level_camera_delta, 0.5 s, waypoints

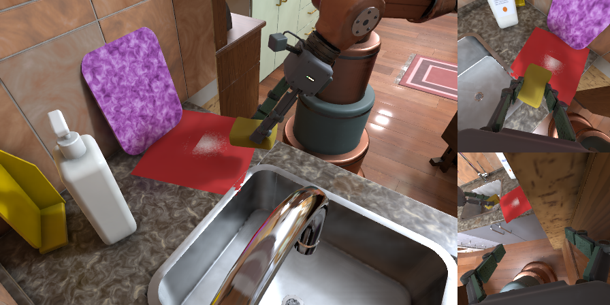R -2 289 935, -24 75 -61, -86 13 49, 138. L 49 411 487, -54 84 -7, 6 11 99, 53. Camera 1377, -3 71 70, 100 4 0

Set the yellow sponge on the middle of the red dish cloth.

R500500500 L387518545500515500499
